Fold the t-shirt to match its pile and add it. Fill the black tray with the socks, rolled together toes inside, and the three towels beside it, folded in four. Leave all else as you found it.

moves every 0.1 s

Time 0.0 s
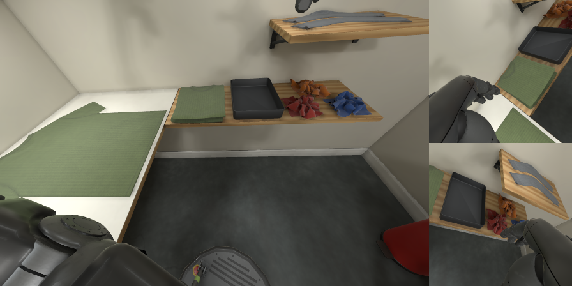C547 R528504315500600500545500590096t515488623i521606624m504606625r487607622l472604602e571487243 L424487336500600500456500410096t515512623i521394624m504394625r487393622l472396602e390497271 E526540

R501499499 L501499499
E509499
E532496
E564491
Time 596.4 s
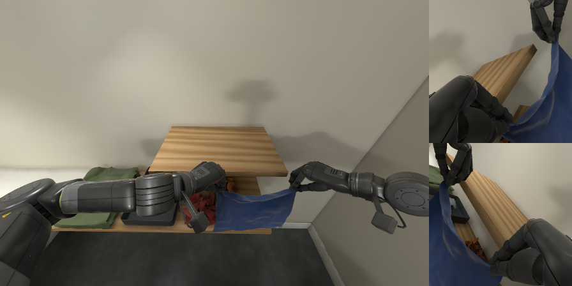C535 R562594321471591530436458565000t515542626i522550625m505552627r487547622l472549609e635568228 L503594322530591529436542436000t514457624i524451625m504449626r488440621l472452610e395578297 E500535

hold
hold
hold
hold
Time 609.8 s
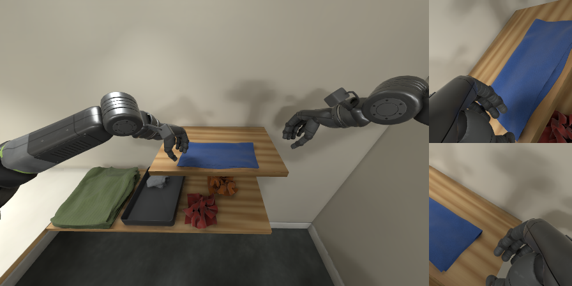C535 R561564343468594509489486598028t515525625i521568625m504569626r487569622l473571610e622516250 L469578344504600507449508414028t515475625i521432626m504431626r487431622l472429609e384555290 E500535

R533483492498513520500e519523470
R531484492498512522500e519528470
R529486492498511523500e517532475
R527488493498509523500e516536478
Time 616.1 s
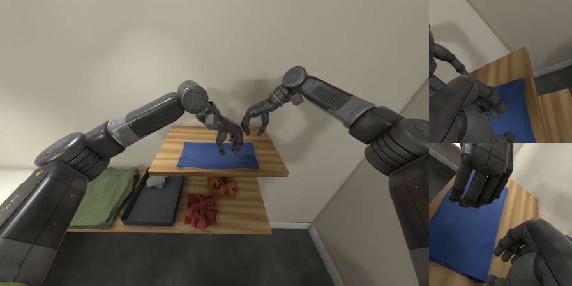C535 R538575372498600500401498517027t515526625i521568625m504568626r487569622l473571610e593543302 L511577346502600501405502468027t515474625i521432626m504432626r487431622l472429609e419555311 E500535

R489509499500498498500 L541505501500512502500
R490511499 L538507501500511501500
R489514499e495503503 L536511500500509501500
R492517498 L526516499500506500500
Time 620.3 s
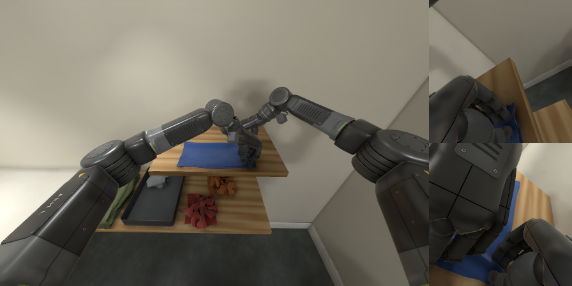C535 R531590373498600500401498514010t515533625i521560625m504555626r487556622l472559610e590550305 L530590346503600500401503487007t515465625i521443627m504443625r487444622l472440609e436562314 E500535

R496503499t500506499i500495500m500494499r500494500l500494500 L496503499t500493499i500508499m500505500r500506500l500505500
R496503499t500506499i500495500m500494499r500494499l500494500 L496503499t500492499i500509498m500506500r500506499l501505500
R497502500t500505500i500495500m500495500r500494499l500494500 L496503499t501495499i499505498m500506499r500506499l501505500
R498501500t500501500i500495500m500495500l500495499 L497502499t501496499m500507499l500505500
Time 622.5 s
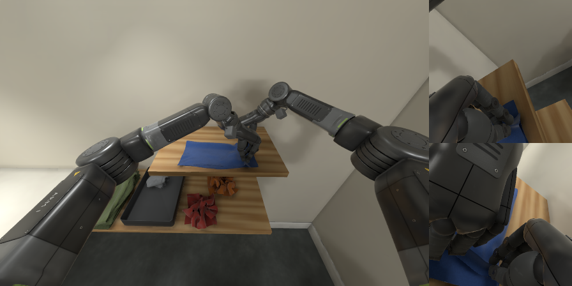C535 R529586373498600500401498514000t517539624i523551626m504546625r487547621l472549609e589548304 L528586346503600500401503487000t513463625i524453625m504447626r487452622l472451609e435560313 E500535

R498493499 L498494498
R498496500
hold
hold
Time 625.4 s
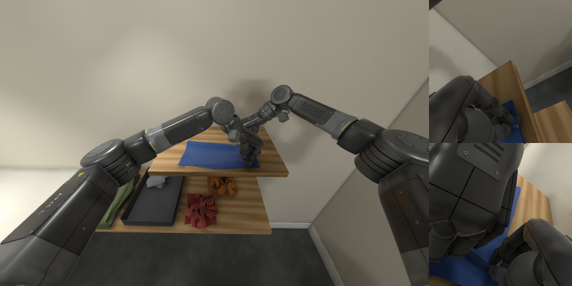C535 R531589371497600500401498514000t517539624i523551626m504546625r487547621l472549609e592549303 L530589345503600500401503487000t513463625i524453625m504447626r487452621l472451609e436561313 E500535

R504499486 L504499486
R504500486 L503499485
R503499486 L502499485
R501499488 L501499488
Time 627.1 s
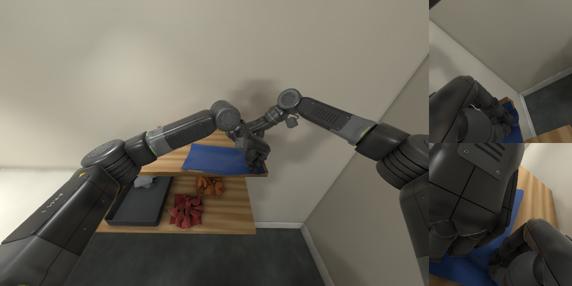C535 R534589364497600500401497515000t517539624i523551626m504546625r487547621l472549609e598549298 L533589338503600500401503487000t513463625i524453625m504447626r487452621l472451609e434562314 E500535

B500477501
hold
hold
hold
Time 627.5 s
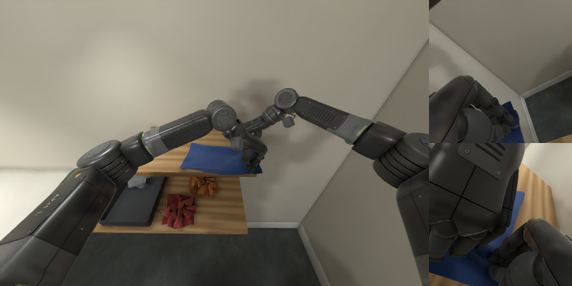C535 R532589364498600500401498514000t517539624i523551626m504546625r487547621l472549609e597549299 L531589338503600500401503487000t513463625i524453625m504447626r487452621l472451609e433562313 E500535

hold
hold
L506500498
hold
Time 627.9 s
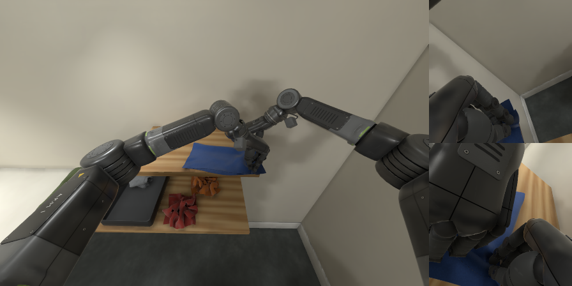C535 R534589364497600500401497514000t517539624i523551626m504546625r487547621l472549609e599549299 L533589338503600500401503487000t513463625i524453625m504447626r487452621l472451609e435562314 E500535

hold
hold
hold
hold
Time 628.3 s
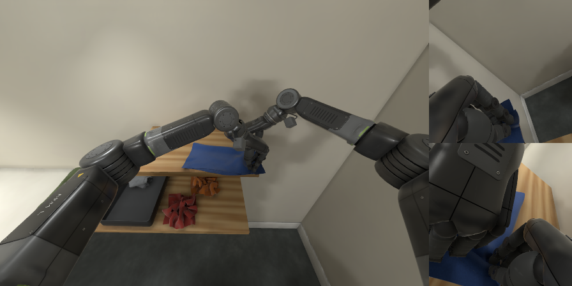C535 R533589364498600500401498514000t517539624i523551626m504546625r487547621l472549609e599549299 L532589338503600500401503487000t513463625i524453625m504447626r487452621l472451609e435562313 E500535

hold
hold
hold
hold
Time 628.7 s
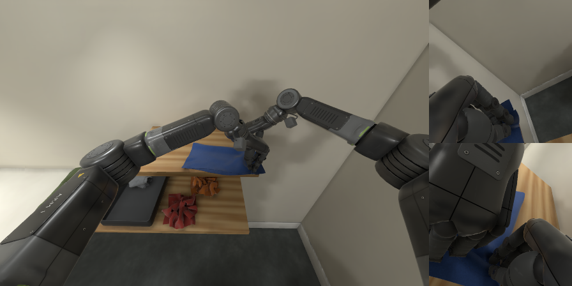C535 R534589364497600500401497514000t517539624i523551626m504546625r487547621l472549609e599549299 L532589338503600500401503487000t513463625i524453625m504447626r487452621l472451609e435562314 E500535

R499499498500500498500t501520492i497489495m501496497r500501501l500501501 L500499499500500502500t504475490i496509496m501507496r500500501l500499500
R501499498500500497500t499508497i498500499m500506500r499510502l498508502 L502500499500500503500t503488495i497499499m500498498r499491502l498491501
R502500498t499489500i499513500m500522501r498524502l498520502 L503501499t502508499i498482502m500488499r498476502l498479502
R503500499t499478501i500525501m500524501r499524500l500524500 L503502499500500501500t502520499i500473501m500478499r500476500l500473500
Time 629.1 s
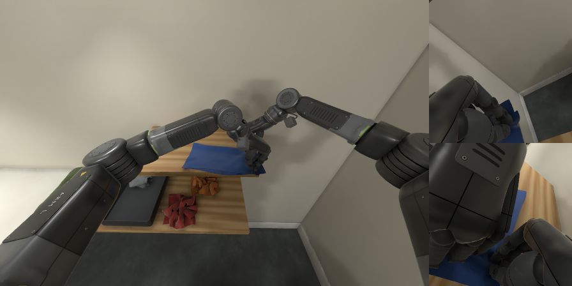C535 R534589364500600500401500515000t516540623i521555626m504553625r486557623l470557611e599549299 L533589338500600500401500487000t513461624i522449626m504444625r486443623l471442610e438561314 E500535

R502500498t499475501i500522500m500525501r501516499 L502501500t503524500i499473499m500480500r501484499
R502499498t499485500m501516499r502509498 L502499500t501516500r502492498
R502499498m500507499r501505499l501506499 L501498499t500506500i499494499r501494499l501496499
R502499498m500501499 L502498499
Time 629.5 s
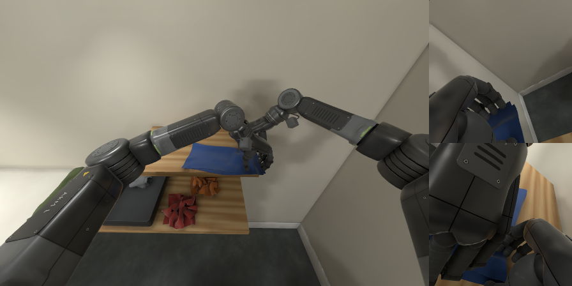C535 R536590364500600500401500515045t515517624i521577626m504578625r487575621l472576610e600549298 L535590338500600500401500487045t515483624i521423625m504424625r488425622l472422609e439561314 E500535

R502499498r500502500 L502499499t500499500
R502499498i500499500 L503499499t500499500
R502499498t500501500 L503499499
R502499498 L502499499
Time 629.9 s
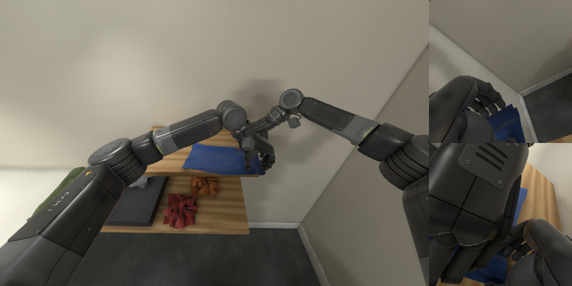C535 R537590364500600500401500514045t515517624i521576626m504577625r487577621l472579609e601549298 L536590338500600500401500487044t515483624i521423625m504424625r488423622l472421609e440561314 E500535

R502499498 L502499499
R502498498 L502499499
R502498498 L502498499
R502498499 L501498499
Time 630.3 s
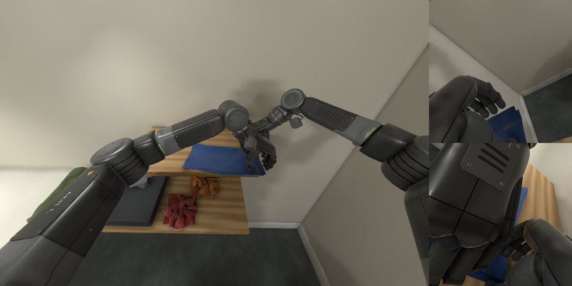C535 R538590363500600500401500514044t515517624i521576626m504577625r487577621l472579609e601549297 L537590338500600500401500487044t515483624i521423625m504424625r488423622l472421609e442561314 E500535

R501496499 L501496499
R500493499 L500493499
R499490499 L499490499
R498490498 L498490499
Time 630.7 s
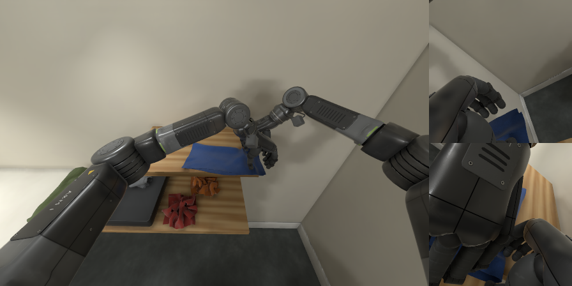C535 R539588363500600500401500515044t515517624i521576626m504577625r487577621l472579609e601549297 L538588339500600500401500487044t515483624i521423625m504424625r488423622l472421609e442560314 E500535

R498493498
L499496499
hold
hold
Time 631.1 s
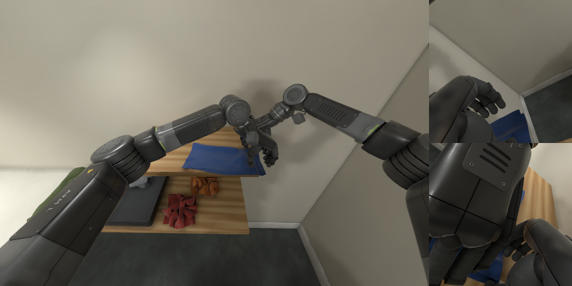C535 R539586363500600500401500514044t515517624i521576626m504577625r487577621l472579609e601548297 L538586339500600500401500487044t515483624i521423625m504424625r488423622l472421609e443559314 E500535

hold
R501499499501500503500t500504500i500496500m500495500r500496500l501496500 L501500498500501503500t500496500i500504500m500504500r500504500l500504500
R502499499501499507500t500505500m500499500 L503500498500501507500
R504500498502499511500t500501500i500497500m500499500r500498500l500498500 L505500498499502511500t500499500i500499500m500499500
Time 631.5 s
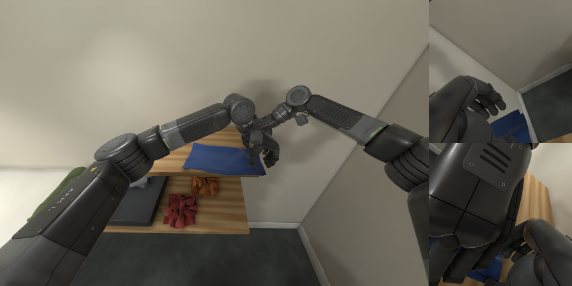C535 R539586363494600501401494514038t515521624i521573626m504574625r487573621l473575609e603550296 L539586339494600500401494488038t515480624i521427625m504427625r488426622l472425609e446557314 E500535

R505501498502499513500t500503500i500497500m500499500r500499500l500499500 L506501498499502513500t500494499i500502500m500501500e527479497
R504503498502499514500t501510499i500494499m500496500e511515492 L505503498498502515500t500499500i500501500e529474495
R502504498502498515500t500501500i500499500m500499500 L504505498499503515500t500494499i500503500e531474494
R501504498502498515500i500502500m500499500 L502504498499503515500t501488497i500507499m500504499e532478492
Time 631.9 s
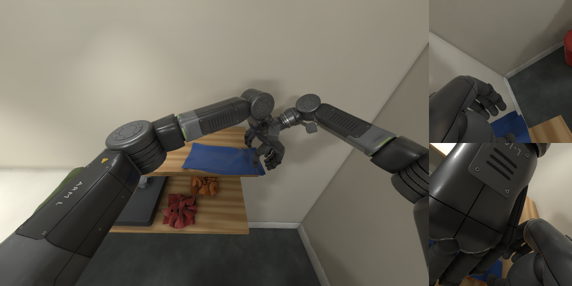C535 R540588363474597504404474511031t515525624i521569625m504573625r487573621l473575609e607556293 L540588338474597498404474492033t515476624i521428625m504427625r488427622l472425609e456548312 E500535

R501509499501499514500 L500507499499502514500t500499500i500500501m500500501e530487491
R498509499501500510500 L498508499499501510500t499505501e521496494
R495510499501500506500 L496510499499501505500i500497501m500499501
R491507499501500503500 L491507498500500503500
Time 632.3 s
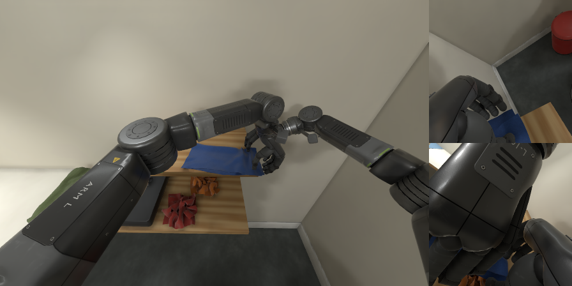C535 R539592363462592505408462511035t515522624i521572625m504572625r487573621l473575609e608562291 L539592338462592497408462494034t515477624i521428626m504428626r488427622l472425609e464545310 E500535

R489503499500500502500 L489503498500500502500
R489499499500499502500 L489500498500500502500
R491499499 L491499498
R495499499500500501500
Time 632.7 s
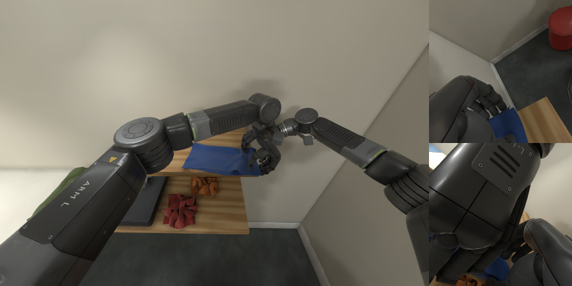C535 R536592363460592504409460510036t515521624i521572625m504572625r487573621l473575609e608564292 L536592338460592497409460494035t515478624i521428626m504427626r488427622l472425609e462546311 E500535

hold
R498499499
hold
hold
hold
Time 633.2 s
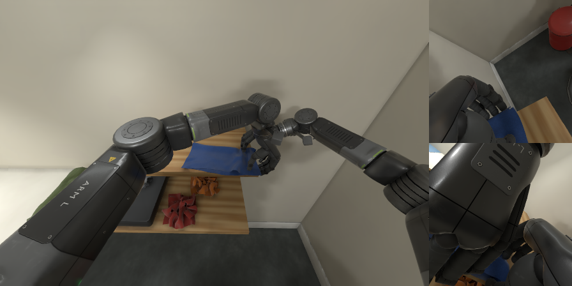C535 R535592364460591504409460510037t515521624i521572625m504572625r487573621l473575609e607564292 L535592338460592497409460494035t515478624i521428626m504427626r488427622l472425609e461546311 E500535

R499500498 L498500499
R500501498501500499500 L499501499
R502501498 L501501499m500501499
R504500498 L504500499
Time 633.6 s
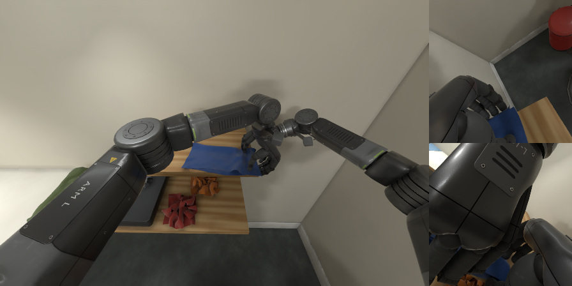C535 R536593363461592505409460510036t515521624i521572625m504572625r487573621l473575609e608564292 L536593338460592497409460494035t515478624i521428626m504428625r488427622l472425609e462546311 E500535

R506499498 L506499499
R506498498 L506498499m500499500
R505496498500500501500 L505497499501500501500
R504495498500500502500 L504495499501500502500
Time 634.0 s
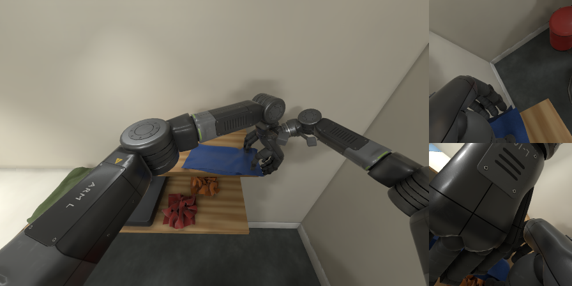C535 R539592363460591505409459510036t515521624i521572625m504572625r487573621l473575609e609564291 L539592338459591498409459494035t515478624i521428626m504428625r488427622l472425609e465546310 E500535

R504495499500500503500 L503495498500500502500
R503495499 L502495499500500502500
R502496498500500501500 L502496499
R501497498500500501500 L501497499500500501500
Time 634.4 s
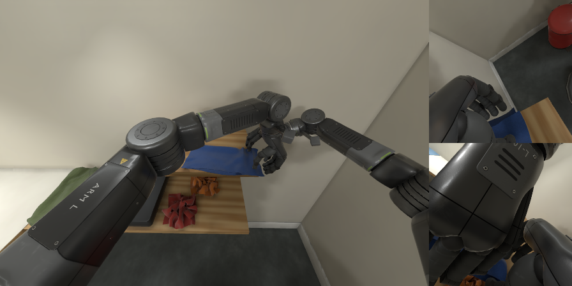C535 R540591363457590505410457510036t515521624i521572625m504572625r487573621l473575609e610565290 L540591338457590497410457494035t515478624i521428626m504427625r488427622l472425609e469545308 E500535

L500498499500500501500
hold
hold
hold
R500499499t500494500i500506500m500506500r500506500l500506500 L500499499t500506500i500494499m500495500r500495500l500494500
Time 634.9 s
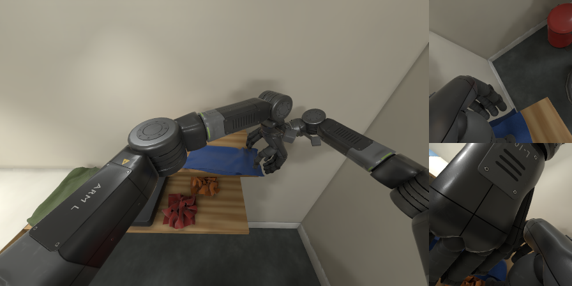C535 R540591363457590505411456510036t515521624i521572625m504572625r487573621l473575609e610565290 L540591338456590497411456494036t515478624i521428626m504427625r488427622l472425609e470545308 E500535

R502499499t500493500i500507500m500507500r500507500l500507500 L502499499t500507500i500493499m500493500r500493500l500493500
R503499498 L503500499i500494500r500494500
R503500498500500501500i500503500 L503501498
R501502498501500503500 L501502498500500502500
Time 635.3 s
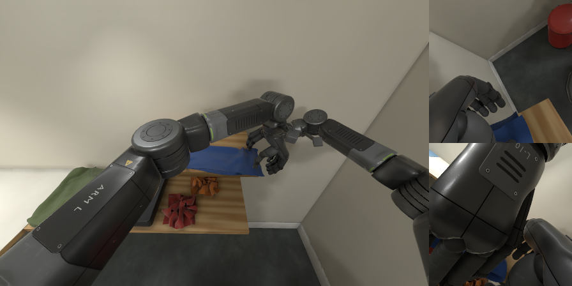C535 R542591363456590505411455510049t515515624i521579626m504579625r487580621l472582609e610565289 L542591339456590497411456494049t515485624i521421625m504421625r488420622l472418609e472545307 E500535

R500503499501500505500 L500503499500500505500
R499503499501500505500 L499502499500500505500
R499502499500500504500 L498501498500500504500
hold
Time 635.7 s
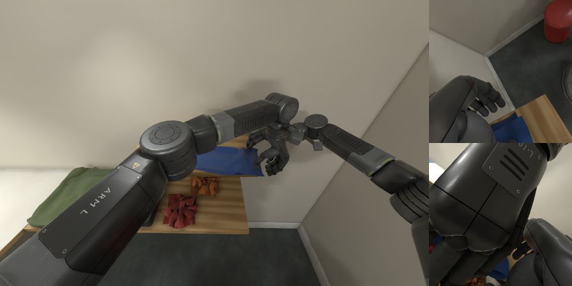C535 R542593363450587506414450509050t515514624i521579626m504579625r487580621l472582609e610568289 L542593338450587497413450494049t515485624i521421625m504421625r488420622l472418609e476545305 E500535

R497499499500500501500 L497500499500500501500
hold
hold
L499499498
hold
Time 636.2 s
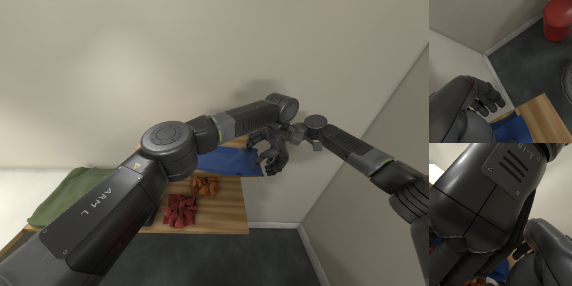C535 R541593363450586506414449509050t515514624i521579626m504579625r487580621l472582609e610568289 L541593339450586497414450494049t515485624i521421625m504421625r488420622l472418609e476545305 E500535

hold
L499499497
hold
L499499498
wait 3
Rt500495500i500505500m500505500r500505500l500503500 Lt500506500i500495500m500495500r500495500l501497500
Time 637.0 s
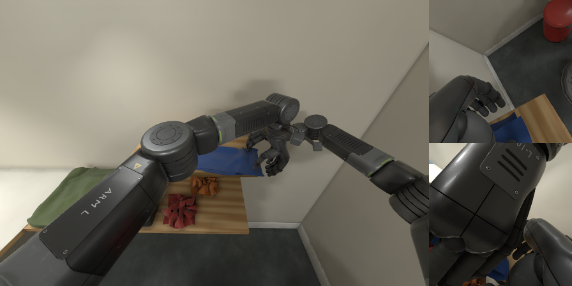C535 R541593363450586506414449509050t515514624i521579626m504579625r487580621l472582609e610568289 L542593338450586497414450494049t515485624i521421625m504421625r488420622l472418609e476545305 E500535

Rt500492500i500507500m500508500r500508500l500507500 Lt500508500i500492500m500493500r500493500l500493500
hold
Rr500503500
Rm500501500l500501500 Ll500499500
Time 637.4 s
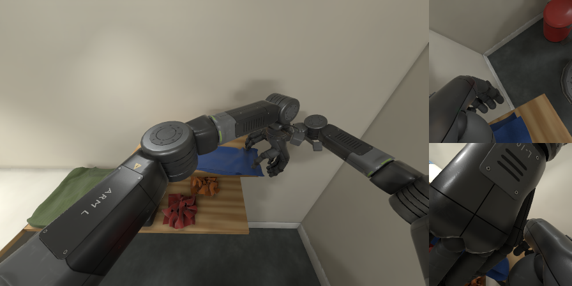C535 R541593363450586506414449509064t515507624i521586626m504587625r487587621l472589609e610568289 L542593338450586497414450494064t514493624i521413626m504414625r488413622l472411609e476545305 E500535

Ri500501500 Lr500499500
L497499499
R497500498 L495500499
R494502499 L493502499
R491503499500499500500e497498503 L491502498
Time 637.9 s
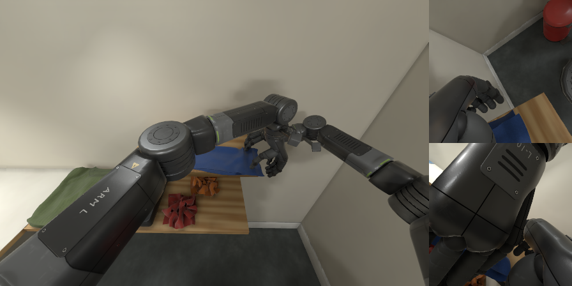C535 R540594363450586506414449509065t515506624i521587626m504587625r487587621l472589609e610569289 L540594338450586497414450494064t514493624i521413625m504414625r488413622l472411609e475546306 E500535

R490501500e496498504 L489501498
R489499500 L488500498
R488499500 L488499498
R488499499 L489499497e491497504
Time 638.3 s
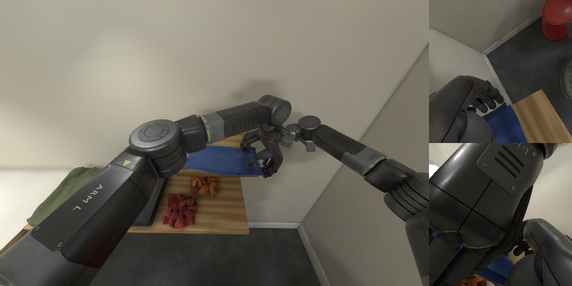C535 R536594363450586505414449509065t515506624i521587626m504587625r487587621l472589609e609568290 L536594338450586497414450494064t514493624i521413625m504414625r488413622l472411609e470546308 E500535

R489498499 L489499497
R489498499500500499500 L488498498
R490496500500500496500 L489496499500500496500
R490493500499500490500 L490493499500501491500
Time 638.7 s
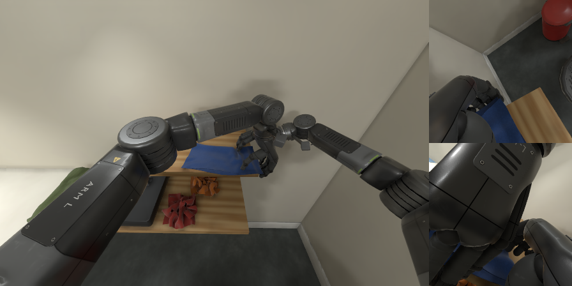C535 R533593364453588505412452509065t515506624i521587626m504587625r487587621l472589609e607568292 L532593338453588497412453494064t514493624i521413625m504414625r488413622l472411609e464545310 E500535

R492491500499501487500 L491492498500500488500
R493492499499500488500 L493492498501500488500
R495493499499500490500 L495494498501500490500
R497494499499500492500 L497495498501500492500
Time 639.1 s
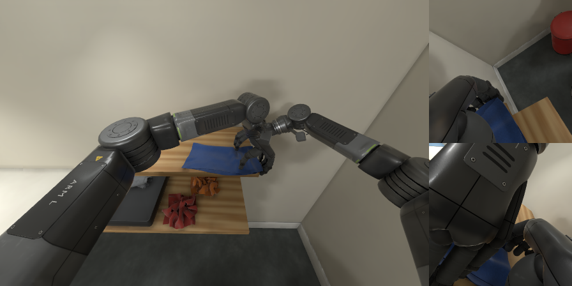C535 R531591364466594503407466510067t515505624i521587626m504587625r487587621l472589609e605561295 L531591338465594498406465494065t515493624i521413625m504412625r488412622l472411609e453546312 E500535

R498496499500500495500t500502500 L497496498500500495500
L498497499m500501501r500501500
R499499498
Lm500502500
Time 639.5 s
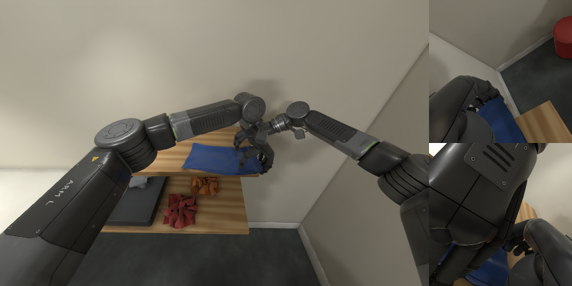C535 R531591364470595503405470510066t515506624i521587626m504587625r487587621l472589609e604559295 L531591338469595498405469495065t514493624i521413625m504412626r488412622l472411609e451547313 E500535

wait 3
L498499499
L497499499
Lm501502500
hold
hold
R500499499500500501500t500506500i500496500m500495500r500495500l500497500 L500499499500499501500t501494500i500505500m500501500l500505500
R502499499500500502500 L502499499500499502500m499500500r499500500
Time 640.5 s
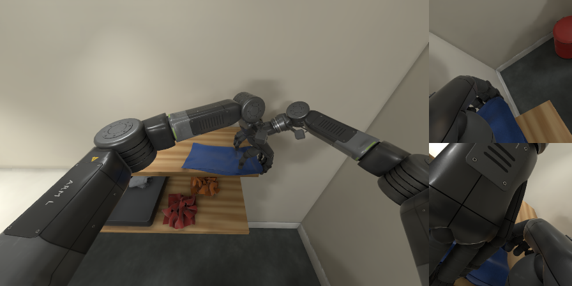C535 R531591364470595503405469510065t515507624i521587626m504587625r487587621l472589609e604560295 L531591338469595498405469495065t514493624i521413625m505412625r488412622l472411609e450547313 E500535

R504499498500500503500t500501500i500496500m500495500r500495500l500497500 L504499499500500503500t500494500i499500500r499500500l500505500
R504498498501500503500i500495500m500495500r500495500l500496500 L504499499500500503500t500495500i500498500r500499500l500504500
R503498498i500495500m500495500r500495500l500496500 L504499499500500502500r501500500l500505500
R503498498500501502500i500495500m500495500r500495500l500496500 L504498499500500502500t500496500i500499500l500505500
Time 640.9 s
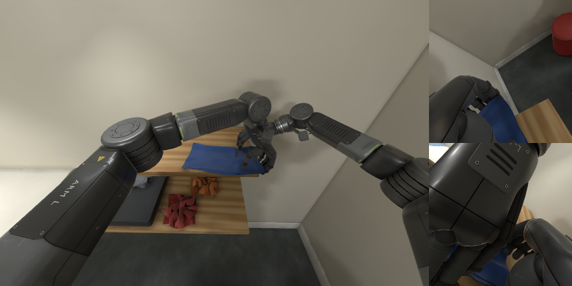C535 R533591364466594504407466510057t515509624i521581626m504580625r487580621l472584610e606561294 L533591338466594498406466494057t515486624i521414626m504413625r487412622l472418609e455546312 E500535

R503499498500500503500i500495500m500495500r500495500l500496500 L504498499500500503500t500497500l500505500
R503499499500500503500i500495500m500495500r500495500l500496500 L503499499500500503500t500497500l500505500
R503499499501500503500i500495500m500495500r500495500l500496500 L503499499500500503500t500497500l500505500
R502498498501500503500i500494500m500495500r500495500l500496500 L503499499t500497500l500505500
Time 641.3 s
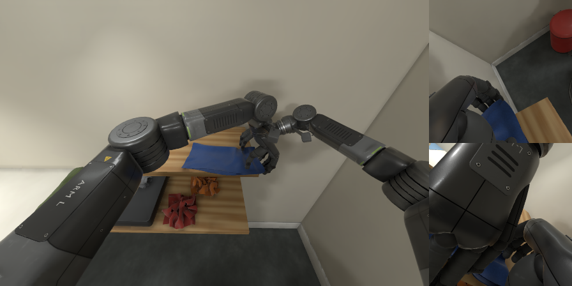C535 R535590364462592504408462510051t515508624i521574626m504573625r487573621l472578609e607562293 L535591338462592497408462494054t515482624i521413625m504413625r488412622l472425609e459546311 E500535

R502499498500500503500i500494500m500495500r500495500l500496500 L503498498500500502500l500505500
R502499499500500502500i500494500m500495500r500495500l500496500 L502499498500500503500t500498500l501505500
R502499499500500502500i500494500m500495500r500495500l500496500 L502499499500500503500t500498500l501505500
R502498498i500494500m500495500r500495500l500495500 L502499499l500505500
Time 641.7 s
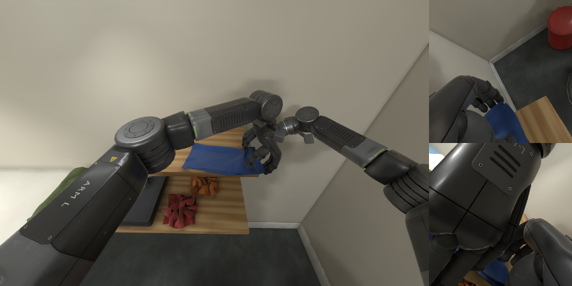C535 R536590364459591504409459510044t515508624i521567626m504567625r487567621l472573609e608564292 L536590338458591497409458494051t515479624i521413625m504413625r488412622l473431609e463545310 E500535

R502498498500500499500i500494500m500495500r500495500l500495500e501496499 L501498499500499499500t500498500l500505500
R501498498500500497500i500494500m500495500r500495500l500495500e500492501 L500497499501499496500t500498500l500505500
R500497499500500495500i500494500m500495500r500495500l500495500e499492501 L499498499501500495500l500505500
R499498499500500494500i500494500m500495500r500495500l500494500 L499498499501500494500t500498500l500505500e490500502
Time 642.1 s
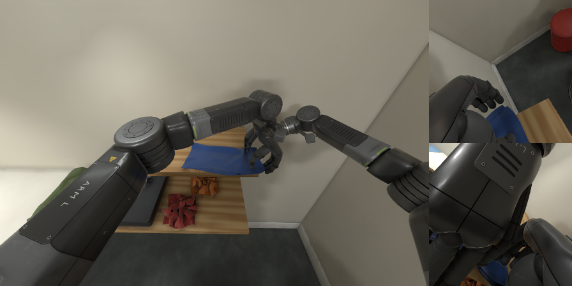C535 R537590363461592504408461510037t515508624i521560626m504561625r487561622l472567610e608562292 L537590338462592497408462493049t516477624i521413625m504413625r488412622l472438609e461545311 E500535

R498498499499500492500i500493499m500495500r500495500l500494500 L499498498500500492500t499498500l500505500
R498497498499500490500i500493499m500495500r500495500l501494500 L499497499501500490500l500506500e481500504
R497497499499500486500i500494500m500495500r500495500l501494500 L497498499501500486500t500498500l500506500e474501505
R496497499498500483500i500496500m500495500r500495500l500494500 L495498499501500483500t500498500l500506500
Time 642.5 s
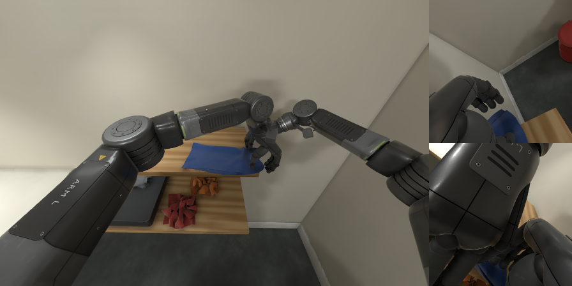C535 R537590363474597503404474510030t515508624i521552626m504555625r487555622l473559610e606557294 L537590338474597499404474493047t515475624i521413625m504413625r488412622l472445609e454545312 E500535

R494497499498500481500i500495499m500495500r500495500l500494500 L494498498501500481500t500498500l500506500
R494496499498500481500i500495499m500495500r500495500l500494500 L494497498501500481500t500498500
R495497499499500483500t500506501i500498500r500495500l500493500 L494497498501500483500t500498500e469516502
R496497499499500486500t501518499i499496498m500498498 L495498498501500486500t500498500
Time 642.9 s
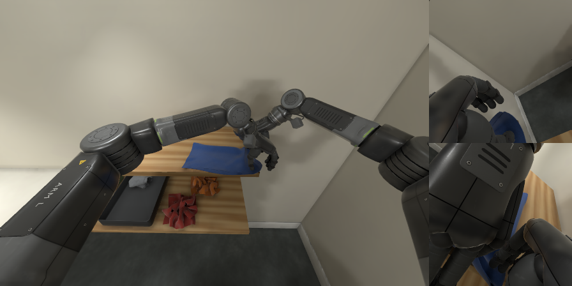C535 R537589363499600500401499511024t515509624i521547625m504549626r487549622l472552610e600549298 L537589338499600500400499493045t515473624i521413625m504412625r488412622l472450610e440551314 E500535

R498498499499500491500t501527497i499492497m500495498 L497498498501500491500t500498500
Rt502529494i498489495m501493497 Lt500498500
Rt501520495 L500499499t500498500
Rt502518495i498492496 Lt500498500
